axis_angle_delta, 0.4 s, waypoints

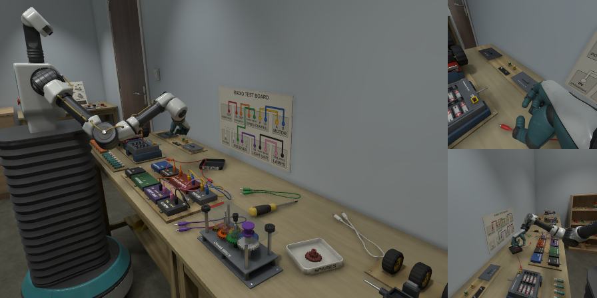R 507 -312 141, -24 45 -86, 88 47 0, 8, tips 18 30 106, 18 64 108, 6 43 74, -10 40 66, -22 39 60. Base. Camera -110 -1652 533, 54 78 -31, 82 -57 -3

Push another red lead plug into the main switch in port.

position: 0.0 0.5 -9.7; rotation: 0.13 0.58 0.80 0.8; gripper: 0.8; thumb: 0.0 0.0 0.0; index: 0.0 0.0 0.0; middle: 0.0 0.0 -0.1; ring: 0.0 0.1 -0.1; little: 0.0 0.0 0.0
base: 0.0 0.0 0.0
